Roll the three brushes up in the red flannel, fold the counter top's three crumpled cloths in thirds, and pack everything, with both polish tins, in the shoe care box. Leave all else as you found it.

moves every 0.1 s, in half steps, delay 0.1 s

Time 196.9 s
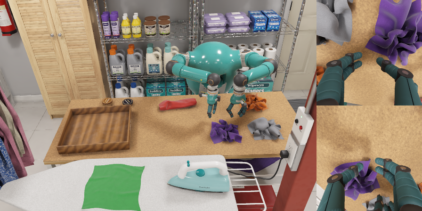C536 R562759578500600500543500590027t500477646i512521647m488522647e508707630 L595759574501600500401501484033t500525645i512476647m488476647e652709622

R509522486500508500500 L490522484500530500500
R509522486500508500500 L490522484498530500500
R507520486500510500500 L491520486498526500500
R507512492 L494514493500516500500
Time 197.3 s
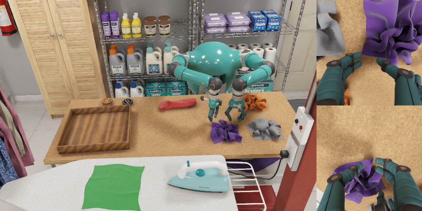C536 R564764575500600500549500587027t500477646i512521647m488522647e512710629 L593764570501600500400501506033t500525645i512476647m488476647e648712621

hold
hold
hold
hold
R506516499e504502499 L495516497
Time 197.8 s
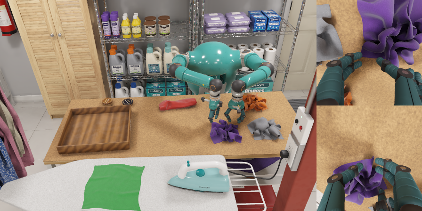C536 R564764574500600500550500587027t500477646i512521647m488522647e512710628 L593765570501600500400501509033t500525645i512476647m488476647e648713621

R512532498e509508496 L489532496
R514536497 L491536496
R510528498 L493528497
R504522499 L496524501
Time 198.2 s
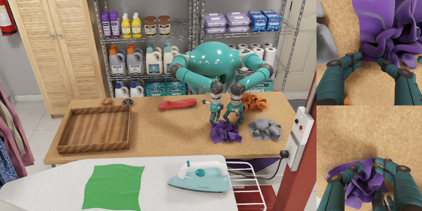C536 R567770574500600500550500587027t500477646i512521647m488522647e514712627 L592771569501600500400501509033t500525645i512476647m488476647e646716620

R500516500 L498518500
R500514500 L500514500
R500510500 L500510500
hold
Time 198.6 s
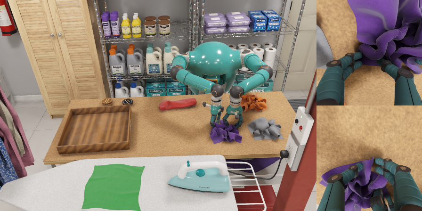C536 R567774574500600500550500587027t500477646i512521647m488522647e514714627 L591774569501600499400501509032t500525645i512476647m488476647e647717620

hold
Rt500501500 Li500501500
Rt500504499i500497499m500497499 Lt500495499i500504499m500504499
Rt500508497i500494498m500494498 Lt500490497i500508498m500507498
Rt500511496i500492497m500492497 L500508500t500487496i500510497m500510497
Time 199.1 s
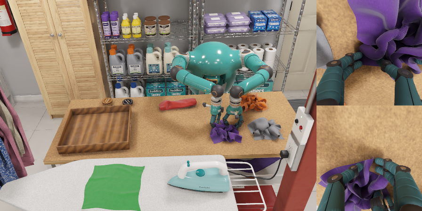C536 R567774574500600500550500587022t500480645i512519646m488520646e514714627 L591774569501600499400501509027t500522645i512477646m488477646e647717620

Rt500509497i500493498m500493498 Lt500488496i500512497m500511497
Rt500511497i500491498m500491498 Lt500489496i500512497m500511497
Rt500511496i500491498m500491498 Lt500490497i500511498m500510498
Ri500492498m500492498
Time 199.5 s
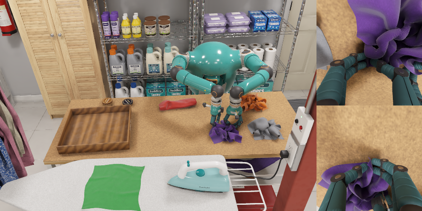C536 R567774574500600500550500587000t500493641i512510643m488510643e514714627 L591775569501600500400501509000t500507640i512490643m488490643e647718620

Rt500506498i500494499m500494499 Lt500495499i500506499m500505499
R500502500t500505499i500495499m500495499 Lt500497500m500505500
Rt500507497i500494498m500494498 Lt500496499i500505499m500505499
Rt500509497i500493498m500493498 Lt500495499i500506499m500506499
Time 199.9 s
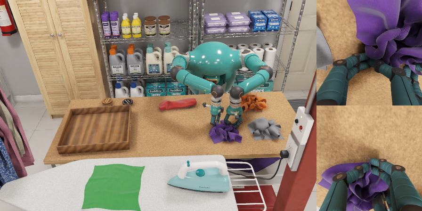C536 R567774574500600500550500587000t500493642i512509644m488509644e514714627 L591775570501600500400501509000t500506641i512492644m488491644e647718620

Rt500510496i500491497m500491497 Lt500492497i500508498m500508498
Rt500512494i500490496m500490496 Lt500490496i500510497m500510497
Rt500514493i500488495m500488495 Lt500488494i500512495m500511495
Rt500515492i500487494m500487494 Lt500487493i500513495m500513495
Lt500486493
Ri500486494
Rt500515492
Li500513494m500514494
Lt500485492
Rt500516492
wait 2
R498492498 L500496500
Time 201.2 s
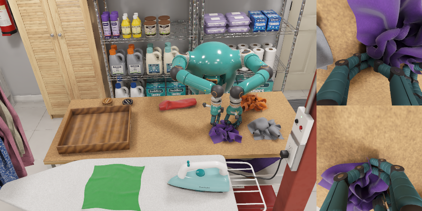C536 R567774574500600500550500587000t500493643i512509645m488509645e514714627 L591774569501600500400501509000t500505642i512493644m488492645e647717620

R496482499 L498484500
R496474501m500486494 L498474500
R494470501 L500470502
R490468502 L500466502
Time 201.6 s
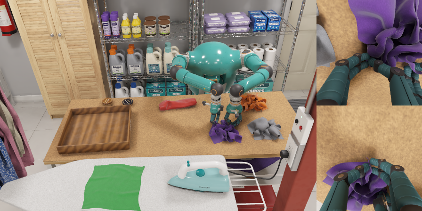C536 R566768574500600500550500587000t500493643i512509645m488509645e513712628 L591769570501600500400501509000t500505642i512494644m488492645e646715620

R486466503 L500464502
R482464504e488474511 L498462502
R477460505e484474512 L499458504
R471456506 L499456506
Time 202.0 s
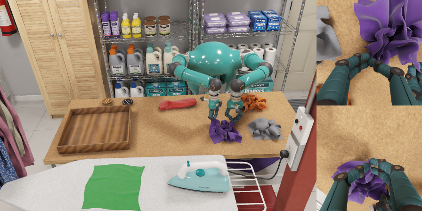C536 R561760575500600500550500587000t500493643i512509645m488509645e510707630 L591760571501600500400501509000t500505642i512494644m488492645e646711621

R467454509 L499454506
R459452509 L499450506
R455448511 L500446508
R451444512 L500442508
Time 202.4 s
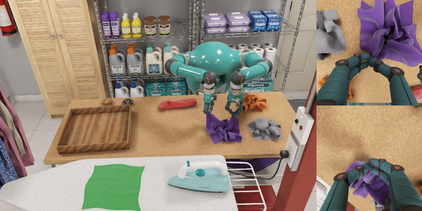C536 R553751577500600500550500587000t500493643i512509645m488509645e504703633 L591750572501600500400501509000t500505642i512494644m488492645e644706622

R453446512 L500446508
R471466506 L501466506
Re495490507
hold
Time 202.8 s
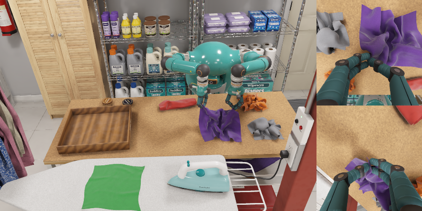C536 R547743578500600500550500587000t500493643i512509645m488509645e500700635 L591743573501600500400501509000t500505642i512494644m488492645e643702624

hold
hold
hold
R500500500
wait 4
R494484501 L500482502
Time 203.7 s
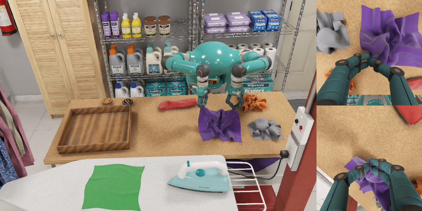C536 R547743578500600500550500587000t500493643i512509645m488509645e500699635 L591743573501600500400501509000t500505642i512494644m488492645e643702624

R488466502 L501466506
R486458503 L502458508
R488460502 L504460507
R489460504 L504460507
